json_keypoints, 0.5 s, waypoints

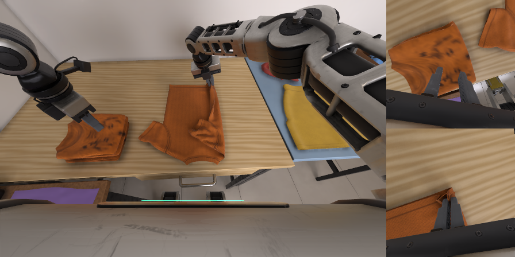R 605 -83 838, 19 -33 -92, -8 -94 32, 4. L 323 294 917, 0 0 -100, -54 -84 0, 32. Base. Head 0 58. Camera 109 0 1232, 53 0 -85, 0 -100 0
{"right": {"points": [581.9, -43.0, 948.5, 606.0, -71.3, 833.8, 604.2, -94.0, 841.5]}, "left": {"points": [322.4, 293.5, 1036.5, 308.6, 271.9, 916.5, 336.7, 315.7, 916.6]}, "base": [0.0, 0.0, 0.000], "head": [0.000, 1.013]}

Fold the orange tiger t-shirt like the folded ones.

{"right": {"points": [578.7, -25.2, 935.3, 605.0, -63.6, 823.9, 602.7, -87.3, 834.6]}, "left": {"points": [322.6, 293.8, 1036.4, 308.8, 272.1, 916.3, 336.9, 315.9, 916.4]}, "base": [0.2, 0.0, 0.000], "head": [0.000, 1.014]}
